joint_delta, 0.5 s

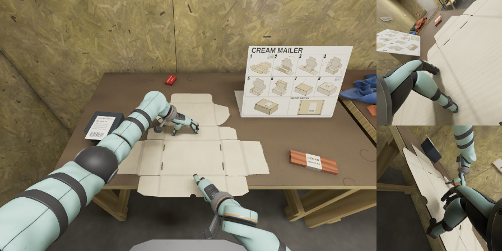R joints -3 21 -44 122 3 -60 38, 333 -45 787, 29 9 -95, 82 49 30, 33, tips 13 8 92, 13 70 92, 5 37 63. L joints 58 5 -19 36 83 -79 -48, 573 15 793, 1 -4 -100, -14 99 -4, 81, tips 13 11 103, 18 -88 105, 4 -89 106. Torso joints 270. Base. Head 0 45. Camera 118 1 1392, 64 0 -77, 0 -100 0

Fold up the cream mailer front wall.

R535481530539612380498499t500500500i500500500m500499499 L514491497459492513487499t500498501i500500500m497499501 B500500500
